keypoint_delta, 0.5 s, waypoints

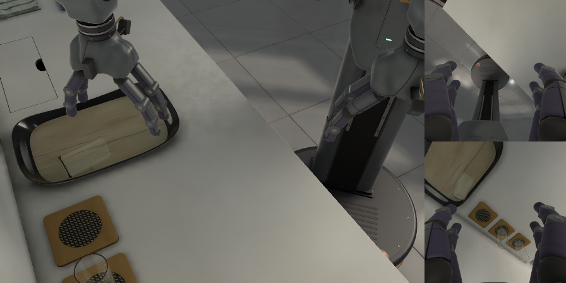R -184 551 578, 0 100 0, 96 0 -29, 151, tips 22 -87 176, 22 87 176, -22 87 176, -22 -87 176. L 295 515 480, 0 100 0, -96 0 29, 151, tips 22 88 176, 22 -88 176, -22 -88 176, -22 88 176. Camera 828, 0 74 67, 100 0 0

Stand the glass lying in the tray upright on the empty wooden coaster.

R473515524524501495474497484t500514500i500486500m500486500r500514500 L500500500
